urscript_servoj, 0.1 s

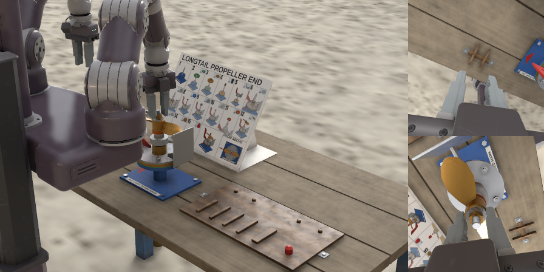R joints -38 45 15 81 1 38 141, 429 101 219, 0 1 -100, -97 24 0, 30. L joints 33 32 3 104 0 40 -18, 401 414 307, 0 0 -100, 26 -96 0, 30. Torso joints 858. Base. Camera -705 -1216 945, 64 64 -42, 71 -71 0
servoj([-0.6617, 0.7891, 0.2701, 1.4054, 0.0110, 0.6678, 2.4665]) # right
rq_move(173) # right
servoj([0.5830, 0.5614, 0.0593, 1.8233, 0.0005, 0.6940, -0.3180]) # left
rq_move(173) # left
set_torso([0.858])
set_base([0.000, 0.000, 0.0000])

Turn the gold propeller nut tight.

servoj([-0.6583, 0.7887, 0.2745, 1.3996, 0.0142, 0.6748, 1.9644]) # right
servoj([0.5829, 0.5605, 0.0593, 1.8240, 0.0005, 0.6939, -0.3178]) # left
set_base([0.000, 0.000, -0.0003])
